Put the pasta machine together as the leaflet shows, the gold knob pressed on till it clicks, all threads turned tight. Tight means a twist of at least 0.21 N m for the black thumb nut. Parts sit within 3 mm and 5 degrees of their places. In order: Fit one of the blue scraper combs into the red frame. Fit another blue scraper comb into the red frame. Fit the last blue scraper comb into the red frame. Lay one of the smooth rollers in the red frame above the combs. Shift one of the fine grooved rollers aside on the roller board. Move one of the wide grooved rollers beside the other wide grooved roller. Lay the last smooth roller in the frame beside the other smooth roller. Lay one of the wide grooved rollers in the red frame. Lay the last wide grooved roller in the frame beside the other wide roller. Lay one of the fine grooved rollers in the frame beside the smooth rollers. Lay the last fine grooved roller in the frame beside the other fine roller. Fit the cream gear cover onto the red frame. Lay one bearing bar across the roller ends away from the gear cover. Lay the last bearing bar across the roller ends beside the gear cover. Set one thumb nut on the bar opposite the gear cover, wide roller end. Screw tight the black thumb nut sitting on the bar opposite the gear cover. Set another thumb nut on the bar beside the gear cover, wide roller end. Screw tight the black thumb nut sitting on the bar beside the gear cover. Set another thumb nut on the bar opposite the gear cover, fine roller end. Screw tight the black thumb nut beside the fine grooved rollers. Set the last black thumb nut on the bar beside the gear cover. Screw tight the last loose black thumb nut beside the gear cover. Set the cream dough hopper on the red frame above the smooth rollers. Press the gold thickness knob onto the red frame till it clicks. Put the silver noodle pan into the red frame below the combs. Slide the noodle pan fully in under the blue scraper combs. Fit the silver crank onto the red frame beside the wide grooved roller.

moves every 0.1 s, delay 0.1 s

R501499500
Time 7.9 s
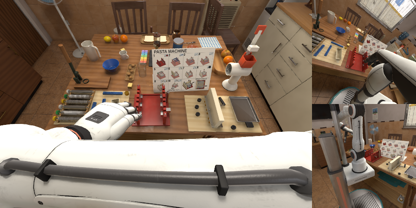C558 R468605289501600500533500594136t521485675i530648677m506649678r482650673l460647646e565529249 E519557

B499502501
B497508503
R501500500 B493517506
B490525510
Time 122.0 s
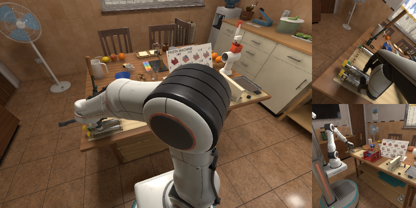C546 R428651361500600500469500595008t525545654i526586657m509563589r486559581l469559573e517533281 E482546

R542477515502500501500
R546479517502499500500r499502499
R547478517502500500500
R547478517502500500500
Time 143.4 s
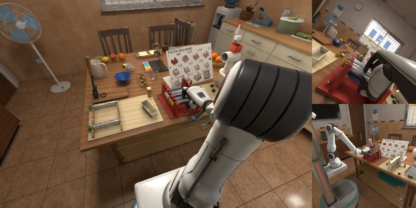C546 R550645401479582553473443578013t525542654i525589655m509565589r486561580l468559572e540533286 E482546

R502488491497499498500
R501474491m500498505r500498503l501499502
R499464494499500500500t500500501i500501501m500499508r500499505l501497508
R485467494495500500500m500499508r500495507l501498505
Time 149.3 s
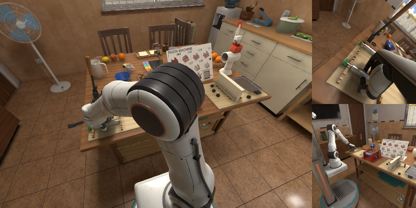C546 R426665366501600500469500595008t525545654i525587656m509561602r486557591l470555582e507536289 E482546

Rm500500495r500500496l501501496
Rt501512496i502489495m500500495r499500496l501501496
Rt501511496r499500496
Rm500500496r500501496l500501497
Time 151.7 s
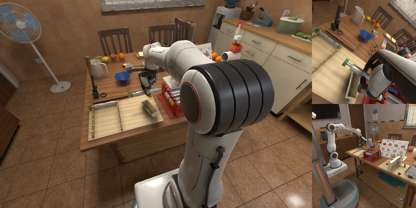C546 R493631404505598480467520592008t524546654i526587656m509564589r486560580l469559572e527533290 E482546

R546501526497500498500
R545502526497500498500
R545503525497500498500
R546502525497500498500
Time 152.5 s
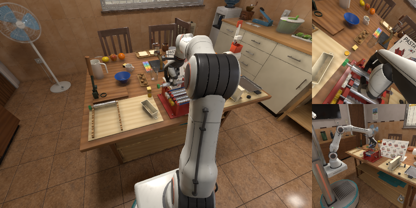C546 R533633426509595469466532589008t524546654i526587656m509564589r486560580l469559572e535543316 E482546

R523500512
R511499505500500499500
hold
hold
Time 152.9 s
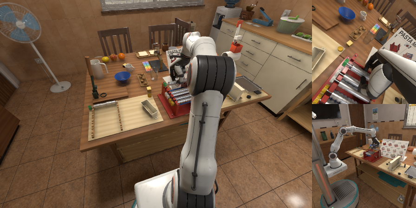C546 R539634429510594468466533588008t524546654i526587656m509564589r486560580l469559572e537546320 E482546

Rt502511496r500501499
hold
R500499500
hold
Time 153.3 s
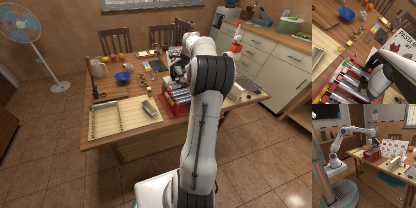C546 R539634429510594468466533588008t525546654i526587656m509564589r486561579l469559572e537546320 E482546

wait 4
R499498498
R498498498
hold
hold
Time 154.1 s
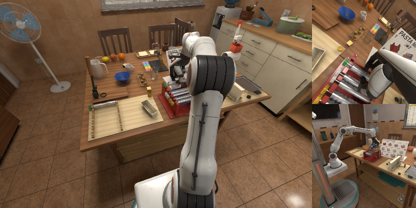C546 R539634429510594469467533588008t525546654i526587656m509564589r486561579l469559572e536546320 E482546

hold
R500505499500500499500
R501511499501500498500
R500516499
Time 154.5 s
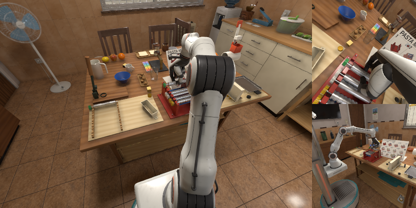C546 R539637429512594469467533588008t525546654i526587656m509564589r486561579l469559572e536546320 E482546

R500517499
R499518499
R499516499
R500511499
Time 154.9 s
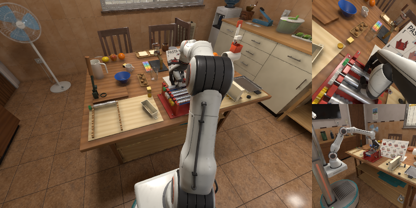C546 R539645429512594469467533588008t525546654i526587656m509564589r486561579l469559572e536547322 E482546

R500507499
R500504499
hold
hold
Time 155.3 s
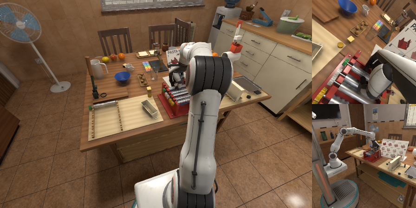C546 R539646430512594469467533588009t525545654i526586656m509564589r486561579l469559572e536547322 E482546

R500499499
hold
hold
hold
R500498499
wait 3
Rt502511496i501491496
R500499499500500500500t501505498i500495498
Rt500499500i501500500
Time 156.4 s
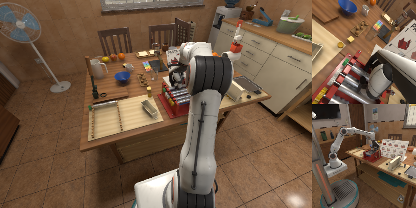C546 R539646429512594469467533588009t525546654i525587656m509564589r486561579l469559572e536547322 E482546

Ri500501500
Rt500498500i500501500
Rt500497500i500502500
hold
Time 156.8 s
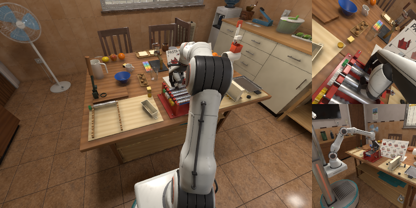C546 R539646429512594469467533588011t525544654i525588657m509564589r486561579l469559572e536547322 E482546

Rr501500500l499500500
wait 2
R500494501501501500500t500498501r499500500l501500500
R498486503
R490475502t500500501i499501500m500499505r499498503l502498503
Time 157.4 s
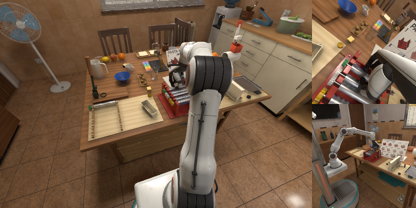C546 R539644430512594469468533589014t525542655i526589656m509564589r486561579l468559572e536547322 E482546

R481469499501500501500t500501500i499502500m500499508r500497509l501499505
R468471494503500501500m500499508r500499507l501497508
R458477490504500501500m500500509r500499504l500499505
R452480489503501501500m500500508r500500503l500500504
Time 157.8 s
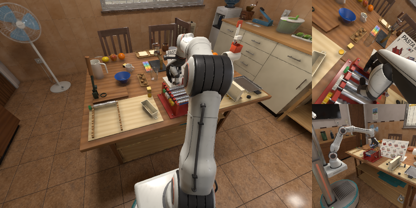C546 R528633429511595472468530590014t525542655i525591657m509563597r486558587l469556579e532543315 E482546

R452480490503501501500m500499507l501500502
R453481490503500502500t499500500m500500503r500500503l501500502
R453481489503500502500m500500502r500500503l501500502
R453481489504500502500r500500503l500500502
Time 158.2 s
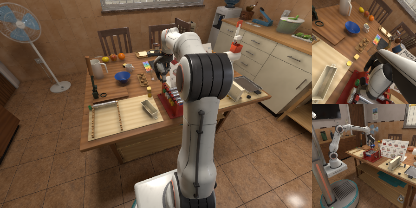C546 R506625425509597477468525591013t525542655i525592657m509562605r486558590l469556582e526539308 E482546

R452483490504500502500r500500503
R451487489503500502500r500499502l501499501
R451491489503500502500l501499501
R451495489504500502500
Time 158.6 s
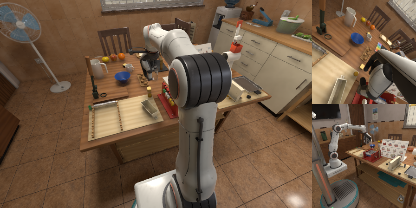C546 R485618421508598482468519593014t524542655i525592657m509562606r486557594l470556584e522537303 E482546

R451499489504500502500
R450506489504500502500
R452513489504500502500
R456520489503500502500
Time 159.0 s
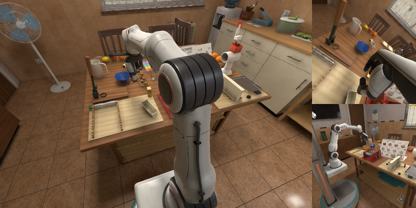C546 R462620417506599488468513594014t524542655i525592657m509562606r486557594l470555585e516538302 E482546

R458525490503501503500
R459527491504501503500
R459529491504500502500
R458529490504500502500
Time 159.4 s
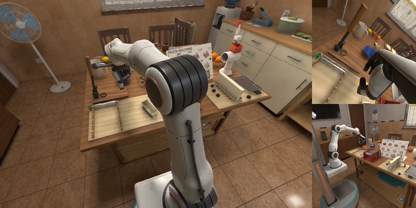C546 R441633413504600493469507595014t524542655i525592657m509562606r486557594l470555585e510540304 E482546

R459529490503500502500
R459528491503500502500
R460528492504500502500
R464528492504500502500
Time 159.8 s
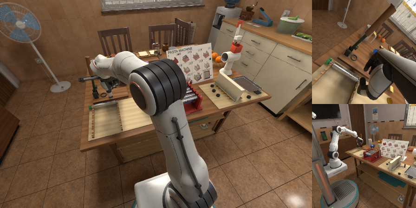C546 R422646410502600498469503595014t524542655i525592657m509562606r486557594l470555585e500545307 E482546

R469528493503500502500
R482526496
R495522499
R501512500
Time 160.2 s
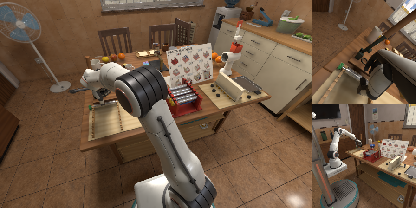C546 R413657408501600500469500595014t524542655i525592657m509562606r486557594l470555585e494549310 E482546

R502503500
hold
hold
hold
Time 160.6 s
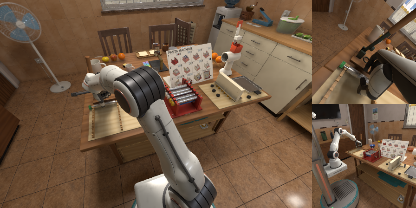C546 R413658408501600501469500595014t524542655i525592657m509562606r486557594l470555585e494549310 E482546

hold
hold
R502499500
R503499500
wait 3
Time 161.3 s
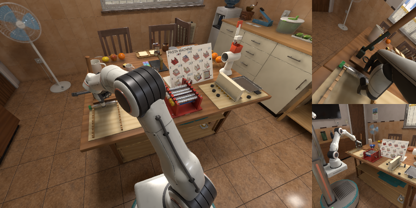C546 R414658408501600501469500595014t524542655i525592657m509562606r486557594l470555585e494549310 E482546

R498502498
R495505497500499500500
R496508498
R500509499
R501509499
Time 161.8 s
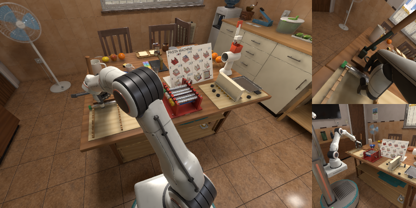C546 R412662407501600500468500595014t524542655i525592657m509562606r486557594l470555585e492551311 E482546

R501508499
hold
hold
hold
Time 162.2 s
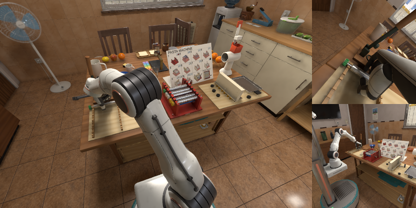C546 R412665407501600500468500595014t524542655i525592657m509562606r486557594l470555585e492551312 E482546

R501499500t500503500i500497500
Rt500505500i500495500
Ri500495500
Rt500498500i500495500
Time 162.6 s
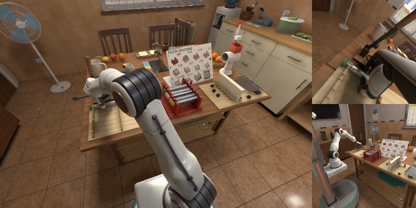C546 R412664407501600500468500595009t524545655i525588657m509562606r486557594l470555585e492551312 E482546

Rt500501499i500498499m500500499r500500499
Rt501506497i501494497m500500496r500501496l500501497
Rt502512495i502491495m500499495r500500496l501500496
Ri502490495m500500495r500500496l501501496
Rt501512496i502489495m500500495r500500496l501501496
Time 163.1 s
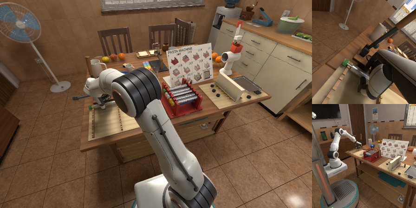C546 R412665407501600500468500595007t525545654i525586656m509562601r486557590l470556581e492551312 E482546

Rm500500496r500500496
Rm500500496r500501496l500501497
Rt501512495m500500496r500501496l500501497
Rm500500496r499501496l500501497
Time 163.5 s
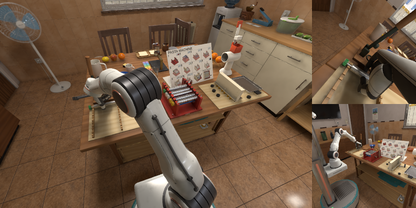C546 R412665407501600500468500595007t524546655i525586656m509562596r486558585l470557577e492551312 E482546

R501497499m500500496r499501496l500501497
R501489499
R502479499m500501497r500502498l500501498
R507471496500500499500
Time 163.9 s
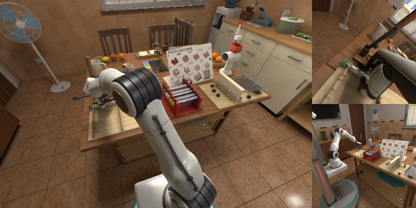C546 R412662407501600500468500595007t524546654i525586656m509562591r486559581l469559574e493550311 E482546

R514468491500500498500
R524468484500499496500m500501499r499502499l500500499
R533468480499498494500
R540469480498498493500
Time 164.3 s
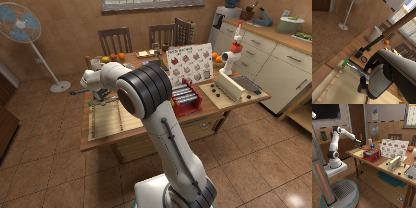C546 R420649402505600501467501594008t524546654i525586656m509563589r486561580l469559572e501542303 E482546

R543472483497499492500
R545476486496500492500
R546478490495500491500
R549479494494501491500
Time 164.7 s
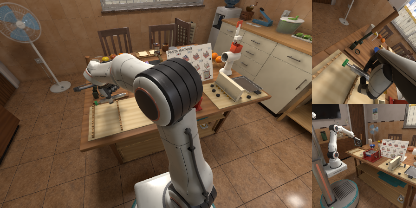C546 R441636395517599497466509594008t524546654i525586656m509564589r485561580l468559572e512536294 E482546

R550481497494502491500
R550484500492502491500
R551486502491502491500
R552489506491502491500
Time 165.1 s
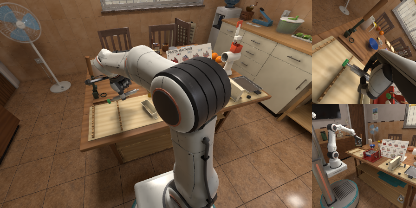C546 R461630394526596488470520593008t524546654i525586656m509564589r485561580l468559572e518534291 E482546

R553490509490503492500
R553492511489504494500
R553494514488504495500
R552496516487504496500
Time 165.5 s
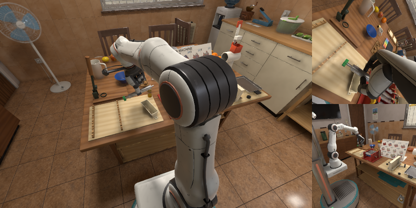C546 R486626398534589470477538589008t524546654i525586656m509564589r485561580l468559572e520535296 E482546

R552498519487504497500
R553500522488503499500
R551501524489503501500
R549503527489503502500
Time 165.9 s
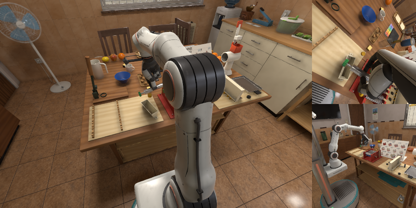C546 R506625405533583455481553583008t524546654i525587656m509564589r485561580l468559572e522540310 E482546

R548505529490502503500
R544507532492501505500
R541507535495500506500
R535510538497499506500
